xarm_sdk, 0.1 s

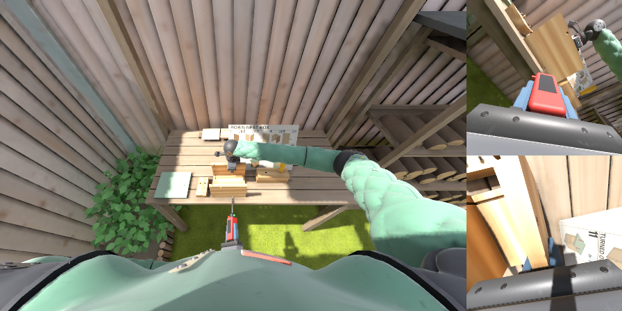R 651 8 839, 2 0 -100, 100 1 2, 16. L 340 7 769, 100 0 0, 0 -70 71, 42. Base. Head 0 52. Camera 135 0 1644, 61 0 -79, 0 -100 0
right.set_servo_cartesian([651.1, 7.6, 838.6, 178.7, -0.2, 90.5])
right.set_gripper_position(123)
left.set_servo_cartesian([339.6, 6.7, 768.9, 90.2, -44.6, 90.0])
left.set_gripper_position(323)
base.move(0.0, 0.0, 0.0)
head.move(0.0, 51.9)

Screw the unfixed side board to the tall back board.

right.set_servo_cartesian([643.1, 8.6, 833.9, 180.1, -0.2, 90.3])
right.set_gripper_position(0)
left.set_servo_cartesian([352.8, 6.7, 770.8, 89.1, -45.0, 91.0])
left.set_gripper_position(247)
